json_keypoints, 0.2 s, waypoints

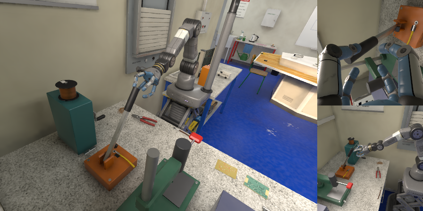R 584 45 325, 91 7 -42, -35 67 -66, 44, tips 0 -29 123, 28 0 123, 0 29 123, -38 0 123. Camera 1046 430 642, -72 -44 -53, -59 80 13
{"arm": {"points": [475.6, 36.9, 374.8, 595.6, 24.0, 345.7, 573.0, 66.8, 303.8], "thumb": [0.0, -28.7, 122.9], "index": [28.1, 0.0, 122.8], "middle": [0.0, 28.7, 122.9], "ring": [-37.8, 0.0, 123.0]}}

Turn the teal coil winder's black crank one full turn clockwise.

{"arm": {"points": [459.6, 7.9, 346.1, 578.8, -8.3, 315.8, 556.1, 30.2, 271.3], "thumb": [0.0, -27.8, 123.0], "index": [27.7, 0.0, 122.9], "middle": [0.0, 28.3, 123.0], "ring": [-29.5, 0.0, 122.8]}}
